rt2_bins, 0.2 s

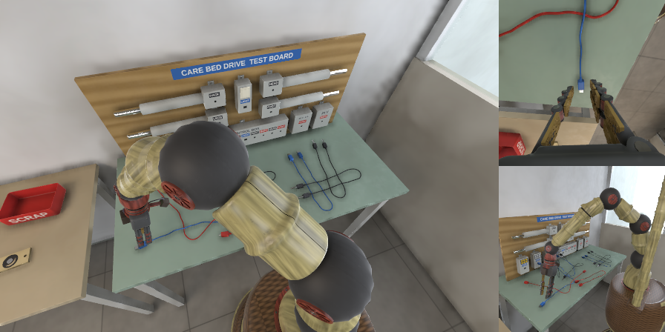R 436 432 876, -6 26 -97, -98 -19 1, 36. Base. Head -19 52. Camera 44 169 1643, 58 -20 -79, -32 -95 0

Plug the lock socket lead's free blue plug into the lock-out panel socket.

0 128 130 117 129 126 128 185 128 128 128 128 128
